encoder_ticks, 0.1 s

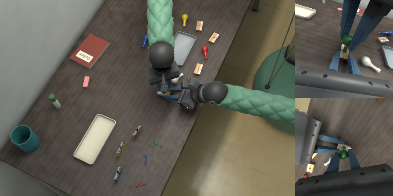R joints -19 112 9 109 106 -73 164, 641 -603 847, 0 0 -100, 62 -79 0, 27. L joints 85 -12 -95 77 -92 28 -3, 641 -580 799, -1 -84 -55, -100 1 0, 24. Torso joints 463. Camera 1245 -334 2022, -40 -23 -88, -37 93 -8
1836,3318,2152,3288,3253,1216,3915,27,3017,1915,969,2926,1002,2366,2014,24,463

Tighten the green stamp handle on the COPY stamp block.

1835,3318,2152,3289,3253,1215,3915,23,3020,1915,967,2927,995,2363,2026,41,462
